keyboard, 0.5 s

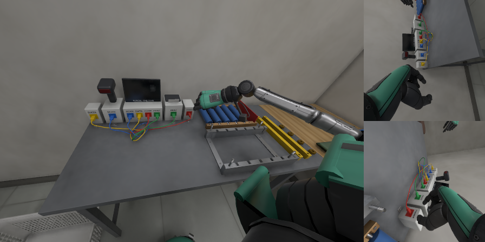R 122 320 499, -18 75 64, -96 0 -27, 18, tips 15 24 124, 15 71 125, 6 44 70, -10 41 61, -22 40 55. L -456 291 148, -50 77 41, -63 0 -77, 19, tips 15 -23 124, 15 -71 126, 6 -44 74, -10 -40 66, -21 -39 59. Base. Head -36 31. Camera 1261, 7 63 77, 99 -10 0

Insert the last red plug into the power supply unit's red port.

R> d26 r40 s31 middle 0 0 1 ring 0 0 3 little 0 0 3 L> x1
